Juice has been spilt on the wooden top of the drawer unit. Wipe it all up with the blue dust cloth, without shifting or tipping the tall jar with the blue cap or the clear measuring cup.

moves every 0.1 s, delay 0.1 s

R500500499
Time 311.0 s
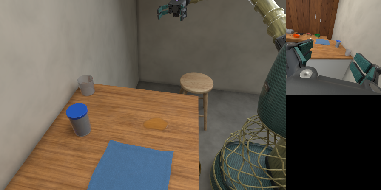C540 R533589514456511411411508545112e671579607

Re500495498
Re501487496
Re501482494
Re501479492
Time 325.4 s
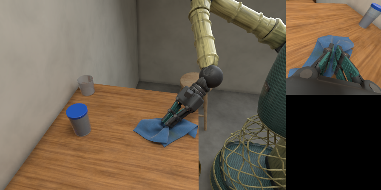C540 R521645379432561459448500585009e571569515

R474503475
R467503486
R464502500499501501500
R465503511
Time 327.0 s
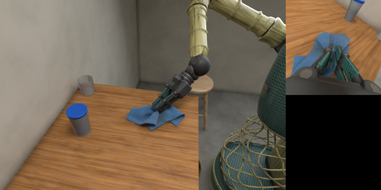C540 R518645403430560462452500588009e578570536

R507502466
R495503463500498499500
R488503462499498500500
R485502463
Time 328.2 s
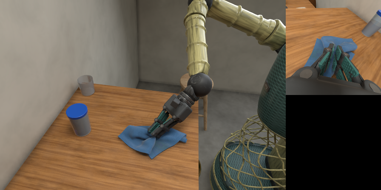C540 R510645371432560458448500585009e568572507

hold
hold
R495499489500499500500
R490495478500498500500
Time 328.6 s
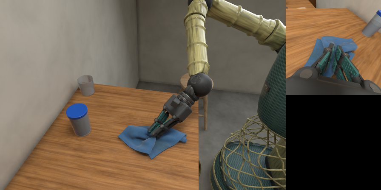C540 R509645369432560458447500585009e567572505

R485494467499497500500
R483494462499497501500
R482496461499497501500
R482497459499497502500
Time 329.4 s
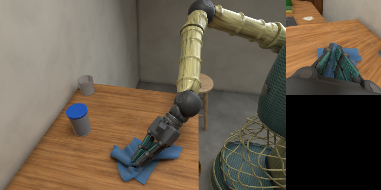C540 R494643337435558451440500580008e564578476

R489506475
R492505483499498501500
R496503491
hold
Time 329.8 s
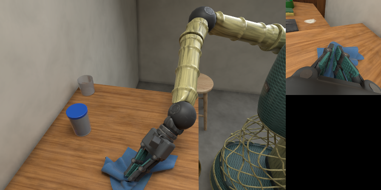C540 R490645329435557449438500579008e563581469

hold
R496501493
R491500486
R490500482
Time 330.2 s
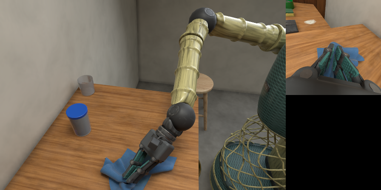C540 R488645325436557449438500579008e563583465

R490500484500500500540
R494499491500500500540
R498497498500499500540
R500495500500499501540
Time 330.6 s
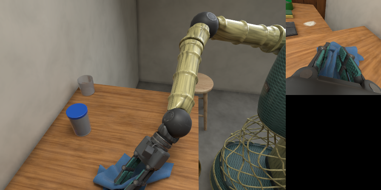C540 R486644322436557449438500578059e564584460

R501492501500500501540
R502484501500500500540
R504473503500500500521
R510462508500500499500
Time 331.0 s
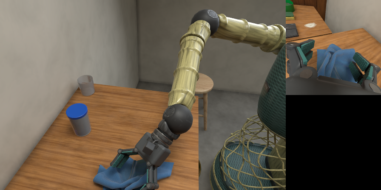C540 R487635323436557449438500578112e565580462

R516457513
R521458518
R526462521501500499500
R530468524
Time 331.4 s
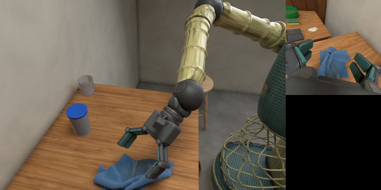C540 R495619330436558449438500578112e568566472

R533473526501500499500
R529481524501500499500
R523488519
R513496510
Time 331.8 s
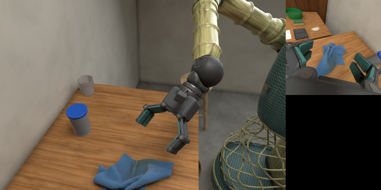C540 R508610340436559450438500578112e573557484

R504500503
hold
hold
hold
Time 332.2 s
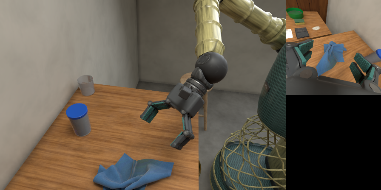C540 R509610341437559450438500578112e573556485

hold
hold
hold
hold
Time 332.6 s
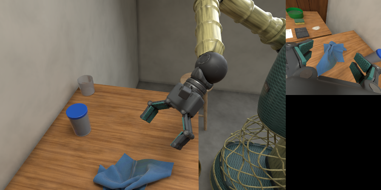C540 R509610341437559450438500578112e573556485

hold
hold
hold
hold
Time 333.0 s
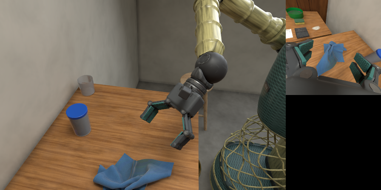C540 R509610341437559450438500578112e573556485

hold
hold
hold
hold
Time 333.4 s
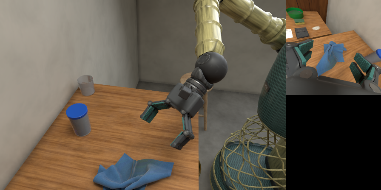C540 R509610341437559450438500578112e573556485

done
